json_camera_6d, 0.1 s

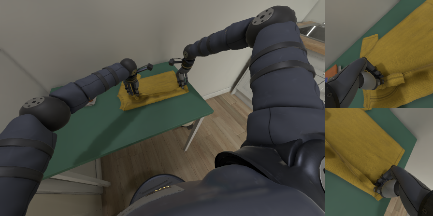R 126 -138 737, 19 88 44, -35 -36 87, 0, tips 16 39 125, 20 52 126, 4 49 126, -13 47 121, -28 49 109. L -155 -89 693, 9 76 64, 38 56 -73, 0, tips 14 -39 125, 20 -52 126, 5 -51 126, -12 -48 122, -27 -49 110. Base. Head -23 52. Camera 530, 0 -61 -79
{"right": {"position": [0.126, -0.138, 0.737], "rotation": [-0.919, 0.314, -0.237, -0.346, -0.359, 0.867], "gripper": 0.000, "thumb": [0.016, 0.039, 0.125], "index": [0.020, 0.052, 0.126], "middle": [0.004, 0.049, 0.126], "ring": [-0.013, 0.047, 0.121], "little": [-0.028, 0.049, 0.109]}, "left": {"position": [-0.155, -0.089, 0.693], "rotation": [0.919, -0.312, 0.241, 0.383, 0.564, -0.731], "gripper": 0.000, "thumb": [0.014, -0.039, 0.125], "index": [0.020, -0.052, 0.126], "middle": [0.005, -0.051, 0.126], "ring": [-0.012, -0.048, 0.122], "little": [-0.027, -0.049, 0.110]}, "base": [0.000, 0.000, 0.000], "head": [-0.407, 0.911]}

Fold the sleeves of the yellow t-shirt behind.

{"right": {"position": [0.123, -0.141, 0.740], "rotation": [-0.916, 0.316, -0.248, -0.365, -0.400, 0.841], "gripper": 0.000, "thumb": [0.020, 0.074, 0.108], "index": [0.019, 0.032, 0.117], "middle": [0.005, 0.040, 0.120], "ring": [-0.013, 0.047, 0.121], "little": [-0.028, 0.050, 0.109]}, "left": {"position": [-0.155, -0.086, 0.693], "rotation": [0.919, -0.309, 0.245, 0.385, 0.573, -0.723], "gripper": 0.000, "thumb": [0.019, -0.074, 0.108], "index": [0.019, -0.032, 0.117], "middle": [0.005, -0.041, 0.121], "ring": [-0.012, -0.047, 0.122], "little": [-0.027, -0.048, 0.110]}, "base": [0.000, 0.000, 0.000], "head": [-0.407, 0.911]}
